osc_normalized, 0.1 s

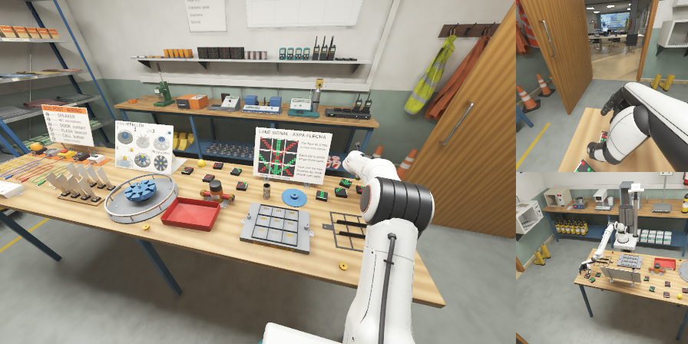R 870 -242 68, 60 -7 -80, -9 -100 2, 47, tips 21 20 177, 22 113 178, 9 62 105, -14 57 93, -30 55 85. Base. Camera 28 175 656, 78 18 -59, 23 -97 0

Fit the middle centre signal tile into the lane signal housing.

[-0.040, 0.061, 0.008, 0.000, 0.011, -0.014, 0.31, 0.000, 0.000, 0.000, 0.000, 0.000, 0.000, 0.000, 0.000, 0.000, 0.000, 0.000, 0.000, 0.000, 0.000, 0.000, 0.000, 0.000, 0.000]
